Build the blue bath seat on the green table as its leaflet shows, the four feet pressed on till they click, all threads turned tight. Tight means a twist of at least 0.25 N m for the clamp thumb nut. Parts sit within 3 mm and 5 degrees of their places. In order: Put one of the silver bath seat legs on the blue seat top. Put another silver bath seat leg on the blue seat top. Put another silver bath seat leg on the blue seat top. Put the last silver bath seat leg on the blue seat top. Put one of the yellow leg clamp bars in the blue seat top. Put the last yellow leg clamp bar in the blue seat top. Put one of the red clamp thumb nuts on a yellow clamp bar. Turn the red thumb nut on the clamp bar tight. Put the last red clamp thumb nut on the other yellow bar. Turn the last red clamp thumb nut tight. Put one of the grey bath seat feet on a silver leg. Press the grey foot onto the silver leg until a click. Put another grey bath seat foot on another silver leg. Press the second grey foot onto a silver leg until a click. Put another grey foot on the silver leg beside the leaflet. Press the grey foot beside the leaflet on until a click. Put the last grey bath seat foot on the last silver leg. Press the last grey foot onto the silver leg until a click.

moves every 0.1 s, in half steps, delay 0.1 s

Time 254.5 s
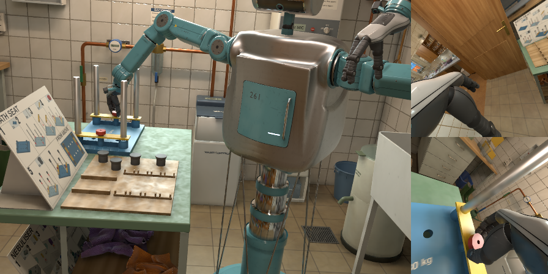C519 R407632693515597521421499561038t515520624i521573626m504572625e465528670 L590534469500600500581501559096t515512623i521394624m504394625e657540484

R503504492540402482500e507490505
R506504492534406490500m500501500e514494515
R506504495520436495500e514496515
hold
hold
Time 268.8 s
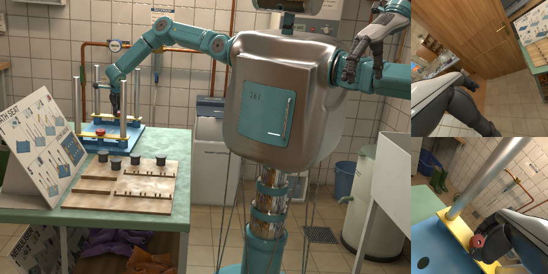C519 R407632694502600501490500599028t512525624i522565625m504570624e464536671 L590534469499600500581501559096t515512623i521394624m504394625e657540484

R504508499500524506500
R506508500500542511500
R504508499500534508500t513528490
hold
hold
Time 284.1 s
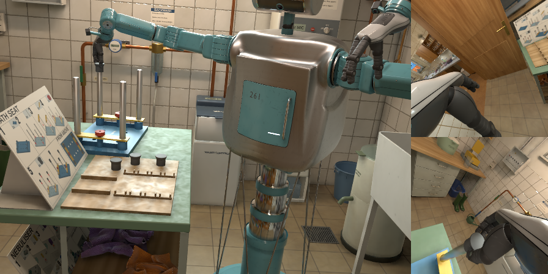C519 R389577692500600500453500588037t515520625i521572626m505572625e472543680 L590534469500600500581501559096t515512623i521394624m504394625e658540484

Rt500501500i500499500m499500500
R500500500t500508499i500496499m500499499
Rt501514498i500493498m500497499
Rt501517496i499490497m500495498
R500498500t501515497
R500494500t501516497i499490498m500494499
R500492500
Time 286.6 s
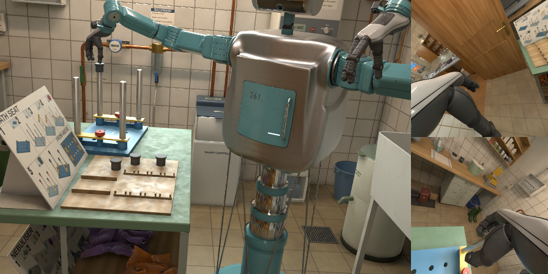C519 R394569657499600501424499565052t515513625i521580626m504581626e472544680 L590534469500600500581501559096t515512623i521394624m504394625e657540484

R544544400499472499500
R545548401499472499500
R546550403499472499500
R546554406499472499500e486504488
R545556407499472499500e482506484
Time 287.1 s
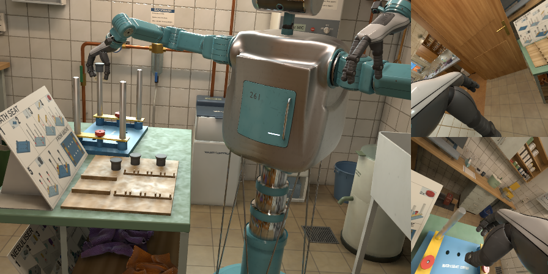C519 R405581631499600501410499543052t515513625i521580626m504581626e470544679 L590534469500600500581501559096t515512623i521394624m504394625e657540484

R545560410499472499500
R545564413499474499500
R542568415499474499500
R540570417499472499500
R540574420499472499500
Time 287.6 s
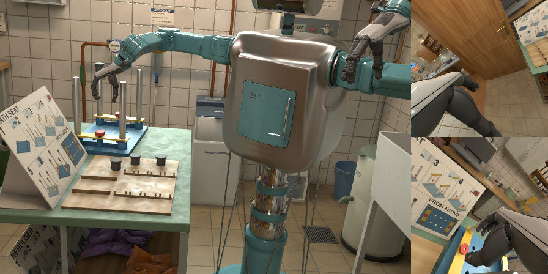C519 R418600605500600501401500517052t515513625i521580626m504581626e463544671 L590534469500600500581501559096t515512623i521394624m504394625e657540484

R540578422499474501500
R540580425499474501500
R538580427500474500500
R534578433500476500500
R531574442499478499500e474518442
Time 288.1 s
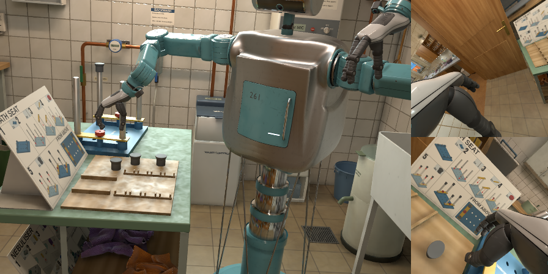C519 R428621585499600501400499494052t515513625i521580626m504581626e454549656 L590534469500600500581501559096t515512623i521394624m504394625e657540484

R525562453499482499500
R518544464499486501500
R512526481
hold
hold
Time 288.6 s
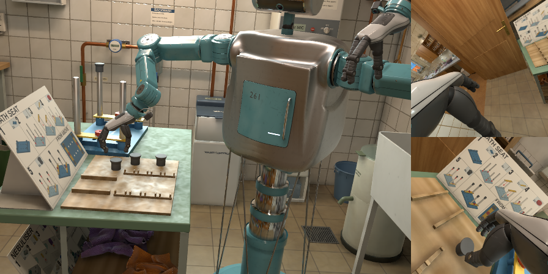C519 R432631577499600500401499483052t515513625i521580626m504581626e451552648 L590534469500600500581501559096t515512623i521394624m504394625e658540484

hold
R500500500
hold
hold
R500518500500500497500
R501536501
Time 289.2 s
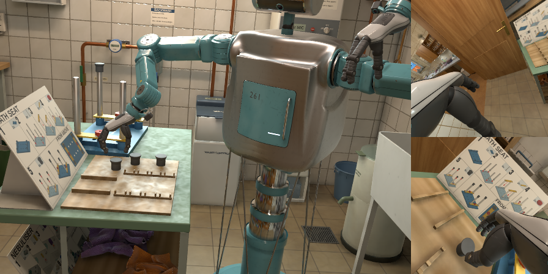C519 R432632578500600500401500484052t515513625i521580626m504581626e451552648 L590534469499600500581501559096t515512623i521394624m504394625e658540484

R501542501
R500536500
R500522500
hold
hold
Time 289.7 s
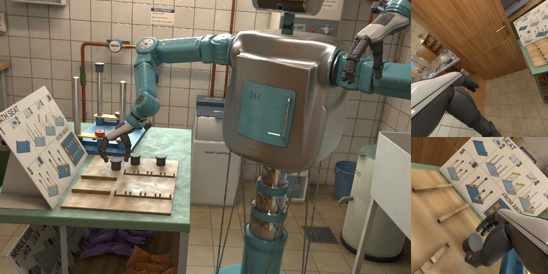C519 R432640578500600500401500484052t515513625i521580626m504581626e450555645 L590534469500600500581501559096t515512623i521394624m504394625e658540484

hold
Rt500506500i500495500m501494500
hold
Rt500506500i500495500m500494500
Rt500505500i500495500m500494500
Rt500504500i500494500m500494500
Rt500504500i500494500m500494500
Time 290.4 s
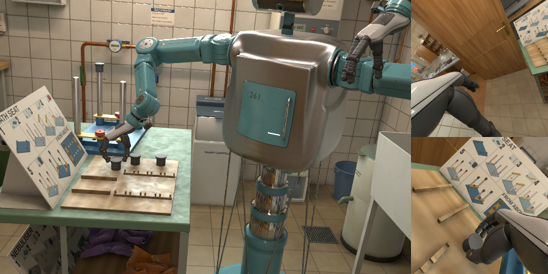C519 R432639578500600500401500484038t515520625i521573626m504572626e450555645 L590534469500600500581501559096t515512623i521394624m504394625e658540484

Rt500501500i500499500m500499500
Rt500506499i500498499m500499499
Rt500510498i500496499m500498499
Rt501512497i499493498m500496498
R500490500
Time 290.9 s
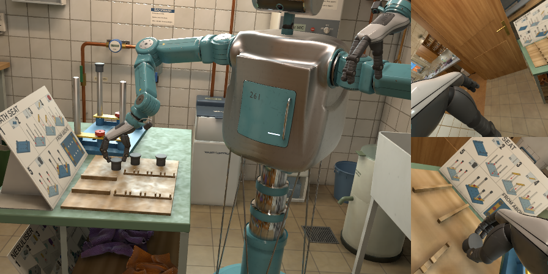C519 R432639578500600500401500484035t515522624i521571625m504571626e450555645 L590534469500600500581501559096t515512623i521394624m504394625e658540484

R500472500t501511498i499492499m500494499
R497448500
R494428503
R490412504
R483400505
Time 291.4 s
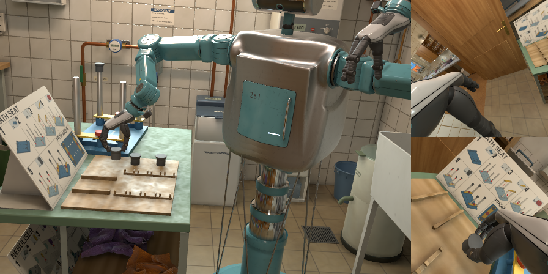C519 R430622578500600500401500484034t516521624i521571626m504570626e452550651 L590534469499600500581501559096t515512623i521394624m504394625e658540484

R478394509500502500500
R475392512500504500500
R475392515500504500500
R474394516
R474394522500504500500
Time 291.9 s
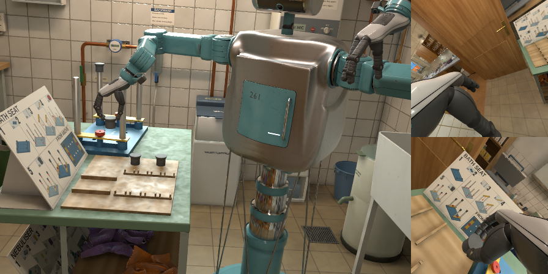C519 R424594582500600500401500486034t516521624i521571626m504570626e455544659 L590534469500600500581501559096t515512623i521394624m504394625e658540484

R475396526
R476396533501506499500
R479400539t500512498i500493498
R480402546500506500500
R479406554500506500500
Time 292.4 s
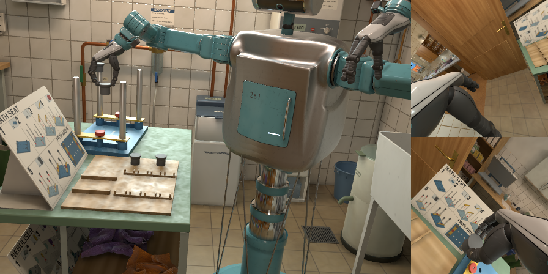C519 R419569591501600500400501490034t515521624i521570625m504570626e457541663 L590534469500600500581501559096t515512623i521394624m504394625e658540484

R482412563501506501500
R484420572501506501500
R488430582500508500500
R491440590500508500500
R496454599501508499500
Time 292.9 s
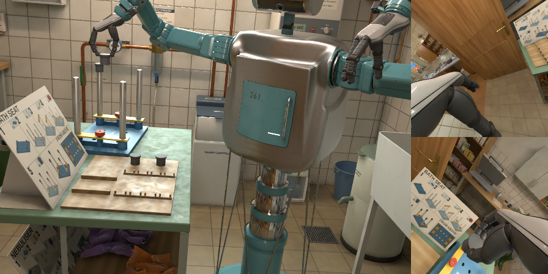C519 R415548613500600499400500497034t515521624i521570625m504570626e462541669 L590534469499600500581501559096t515512623i521394624m504394625e658540484

R500466603503508500500
R504480608501508501500
R507492611500508500500
R510504611500506500500
R511510609500506500500e551532543
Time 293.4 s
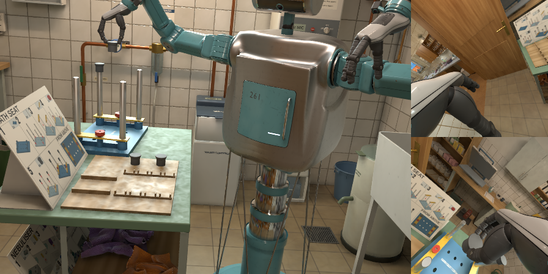C519 R417545642500600499400500503034t515521624i521570625m504570626e474545682 L590534469499600500581501559096t515512623i521394624m504394625e658540484

R513514608501508499500e562522544 Le499500499
R513518608501510499500e577498548
R515520608503510500500e590488550
R520520607501510501500e582498539
R523526604500510500500
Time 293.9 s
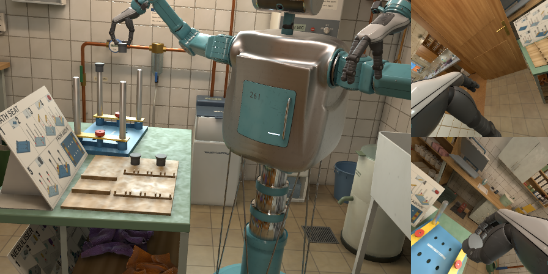C519 R421549668500600500401500511034t515521624i521570625m504570626e494547693 L590534469499600500581501559096t515512623i521394624m504394625e657540484

R526534602500512500500
R532542590500516500500
R539550572500518500500e562540511
R541552544501518501500e549548503 Le503498503
R536548513501516501500e544542500
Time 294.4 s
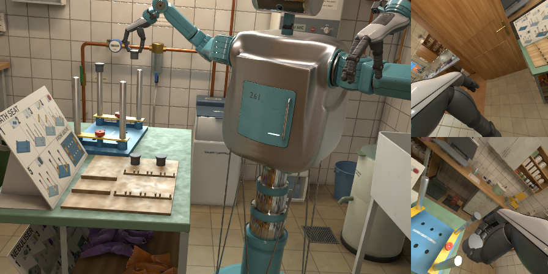C519 R430561689500600500403500525034t515521624i521570625m504570626e510556697 L590534469499600500581501559096t515512623i521394624m504394625e657540484

R526534498500512500500e530522500
R513518496e513512499
hold
hold
hold
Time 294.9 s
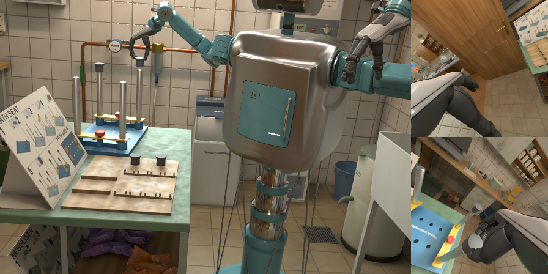C519 R434566688500600500405500530034t515521624i521570625m504570626e514559696 L590534469500600500581501559096t515512623i521394624m504394625e657540484

hold
R501500499
hold
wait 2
R501510501501500499500
R501520501
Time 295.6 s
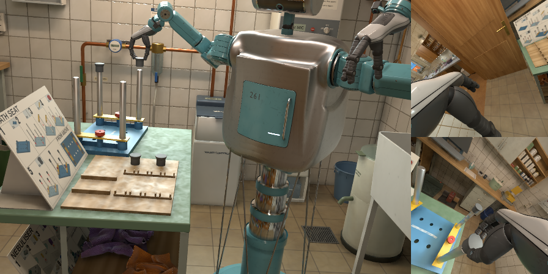C519 R434566688500600500405500530034t515521624i521570625m504570626e514559696 L590534469500600500581501559096t515512623i521394624m504394625e657540484

R501524501
R500522500
R500520500t499512498i500494499m501495498
R500520500
R500518500
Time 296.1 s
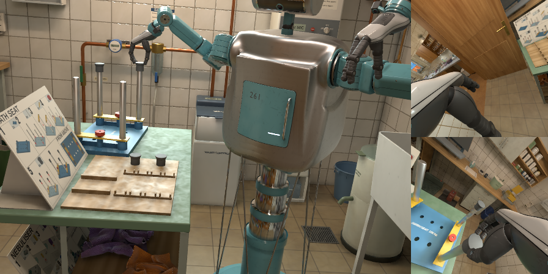C519 R434572688501600501405501530034t515521625i521570625m504570626e517562696 L590534469500600500581501559096t515512623i521394624m504394625e657540484

R500518500
hold
hold
hold
Rt501508499i500496499m500497499
Rt500502500i500499500m500499500
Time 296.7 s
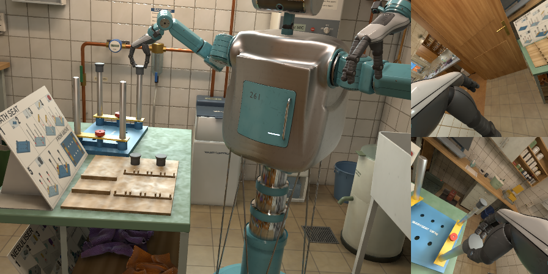C519 R434575688501600501405500530035t514521625i521570625m504570626e518563696 L590534469500600500581501559096t515512623i521394624m504394625e657540484

R503490500t500499500i500501500m500501500
R506480497t500499500i500502500m500502500
R517480495t500498500i500502500m500502500
R527490491t500496500i500504500m500505500e516508499
R527504491t501495500i500506500m500507500e512520495
